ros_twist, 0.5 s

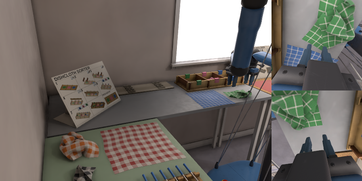R 370 -199 74, 0 0 -100, 100 4 0, 34. L 365 -35 83, -1 0 -100, -99 -11 1, 32. Base. Camera -765 1124 629, 87 -32 -38, -34 -94 0

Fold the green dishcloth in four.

right_twist: {linear: {x: -0.005, y: 0.042, z: -0.009}, angular: {x: 0.00, y: 0.00, z: 0.02}}
right_gripper: {position: 0.034}
left_twist: {linear: {x: 0.033, y: 0.007, z: -0.022}, angular: {x: 0.00, y: 0.00, z: -0.60}}
left_gripper: {position: 0.032}
cmd_vel: {linear: {x: 0.000, y: 0.000}, angular: {z: 0.000}}
